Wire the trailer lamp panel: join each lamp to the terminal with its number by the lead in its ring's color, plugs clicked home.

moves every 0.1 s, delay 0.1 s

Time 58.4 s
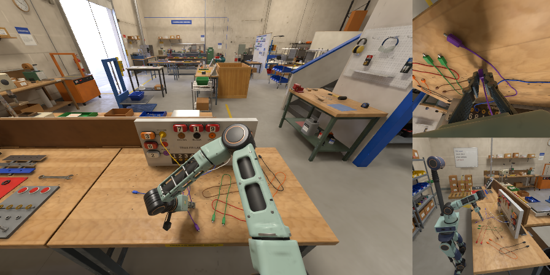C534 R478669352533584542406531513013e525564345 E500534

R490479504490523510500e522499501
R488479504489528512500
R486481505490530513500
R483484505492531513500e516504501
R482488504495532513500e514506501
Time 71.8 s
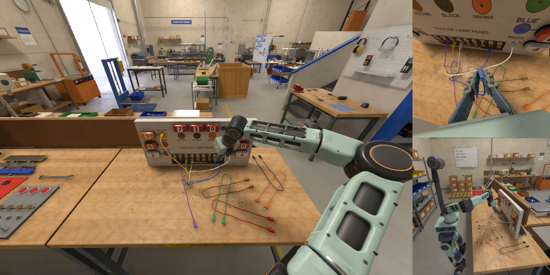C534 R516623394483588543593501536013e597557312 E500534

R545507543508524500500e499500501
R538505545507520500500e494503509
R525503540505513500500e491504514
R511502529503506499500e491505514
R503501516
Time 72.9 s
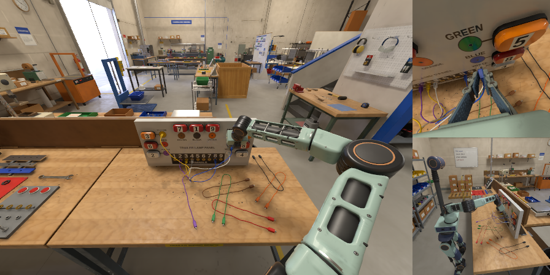C534 R536626419500583556600500500013e595559315 E500534

hold
R499499504501501500500
R499498508502502500500
R499498510
R500499509501501500500
R501500508
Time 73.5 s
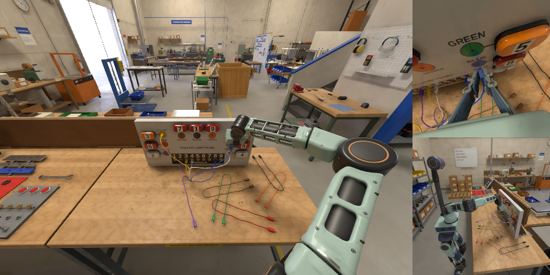C534 R536625422501582558600500498013e594559317 E500534

R500500508
R500499508
R500499508
R500500510
R500500512
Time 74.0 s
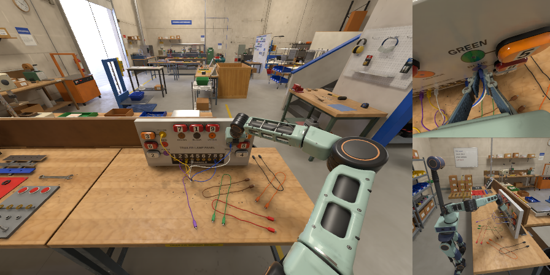C534 R536625426501582557600500498013e592560320 E500534

R500500512
R500500514
hold
R500500514
hold
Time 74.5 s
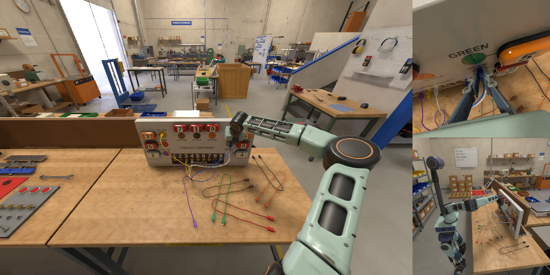C534 R536625428501583555600500498013e590560322 E500534

hold
R500500509e503504500
R500500505
R500500502
R500500500
R500500499
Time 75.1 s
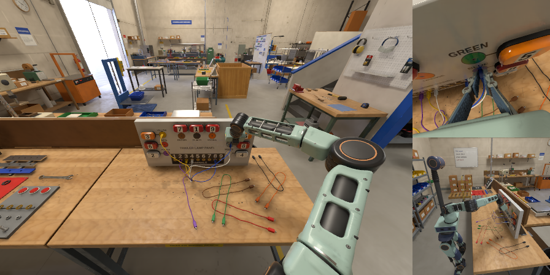C534 R536626426501582557600500498013e592560320 E500534

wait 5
R499499499
hold
hold
R500499499500500500521
hold
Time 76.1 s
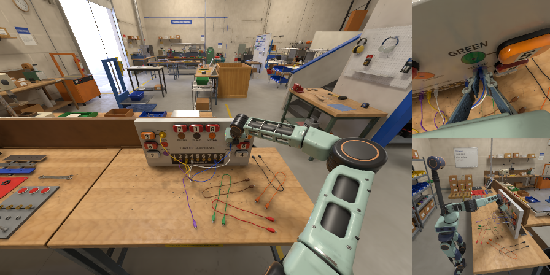C534 R536626426501581558600500498013e592560319 E500534

hold
R500500499
hold
R500500500
R499495494500498500500
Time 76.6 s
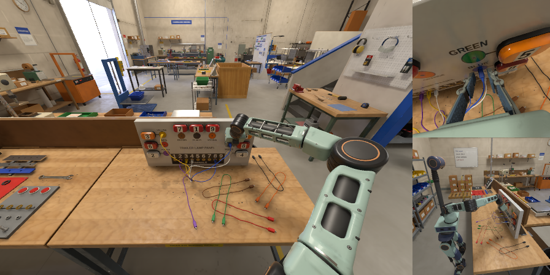C534 R536626426501581558600500498034e592560319 E500534

R498485483499495500500
R495481475497487500500e513496483
R489486474494476500500e517508485
R486494478492468499500e514516493
R485499482492465498500e508520502
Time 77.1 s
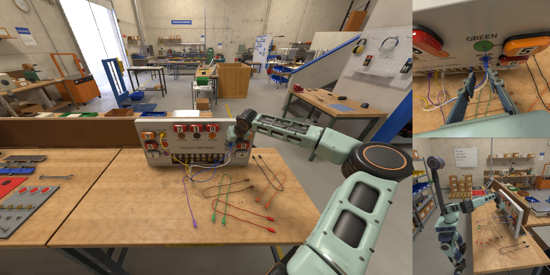C534 R532619415487585552597500524034e597559313 E500534

R485501484492465497500e502522510
R485502484492465496500e496519515
R486502484493466494500e491514518
R486501484495465494500e487511520
R486501485496466493500e484506519
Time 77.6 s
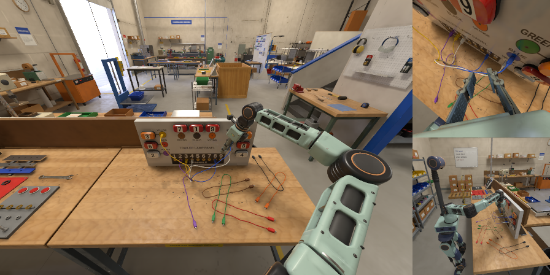C534 R525619406469592524562500579034e598569318 E500534

R487502485496466493500e481503520
R487501484497466492500e480501519
R487502484498466492500e480499517
R486502483499465493500e482501515
R486503483500466494500e484501513
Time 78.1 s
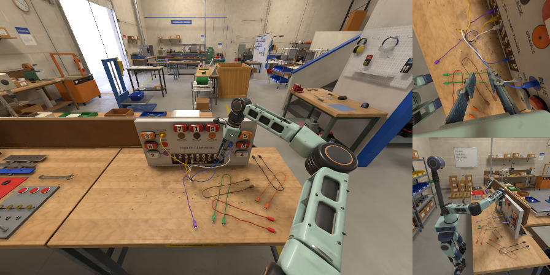C534 R517620396476597499494500600034e586571329 E500534

R485505482501465495500e486502511
R485506482501466496500e488503509
R483508480501465498500e489505509
R482510479500464499500
R481512478499465500500e490500506
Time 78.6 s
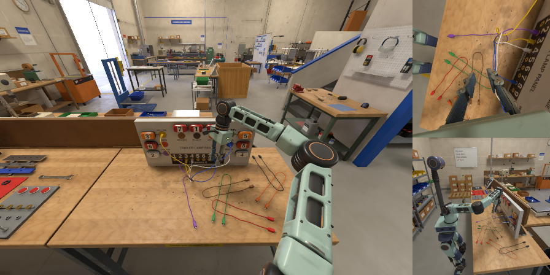C534 R509623387486598489438500579034e581572334 E500534

R480514477498466502500e489501507
R478518473495465503500e487509510
R476523471491466504500e482508512
R474528469486468504500e472503515
R472531467482471503500e464505517
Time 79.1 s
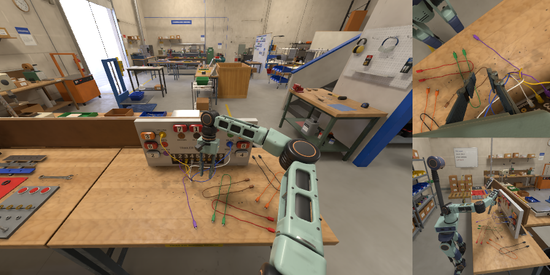C534 R497634372493596473403500525034e573575339 E500534

R471535465479473502500e452510521
R472536466477475500500e443510519
R475538466479477498500e439512516
R479540466482479497500e443518511
R487536471487485497500
